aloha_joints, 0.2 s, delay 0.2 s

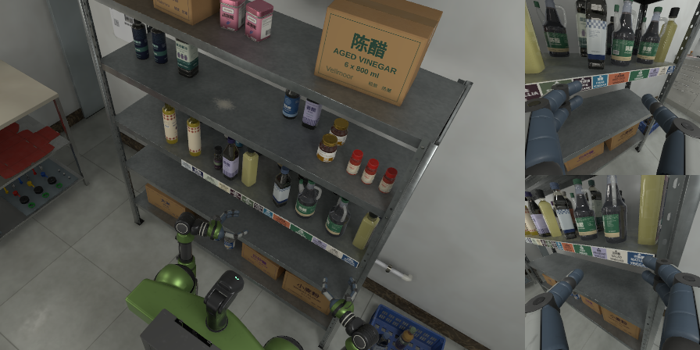R joints 36 24 137 106 -99 75, 503 -238 978, 85 53 -9, 53 -85 0, 83, tips 0 -51 146, 12 50 147, -12 50 147. L joints 35 24 138 105 -99 75, 503 235 978, 85 -53 -9, -53 -85 0, 84, tips 0 51 145, 12 -50 146, -12 -50 146. Torso joints 272. Base. Camera -372 -317 2442, 59 32 -74, 55 -83 8
[0.619, 0.415, 2.401, 1.838, -1.734, 1.311, 0.67, 0.000, 0.051, 0.145, 0.012, -0.050, 0.146, -0.012, -0.050, 0.146, 0.623, 0.417, 2.397, 1.844, -1.733, 1.308, 0.66, 0.000, -0.051, 0.146, 0.012, 0.050, 0.147, -0.012, 0.050, 0.147, 0.272, 0.000, 0.000, 0.000]

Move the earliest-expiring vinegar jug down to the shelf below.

[0.620, 0.415, 2.401, 1.839, -1.734, 1.311, 0.67, 0.000, 0.051, 0.146, 0.012, -0.050, 0.147, -0.012, -0.050, 0.147, 0.623, 0.417, 2.397, 1.844, -1.732, 1.308, 0.66, 0.000, -0.051, 0.146, 0.012, 0.050, 0.147, -0.012, 0.050, 0.147, 0.272, -0.001, -0.098, 0.000]
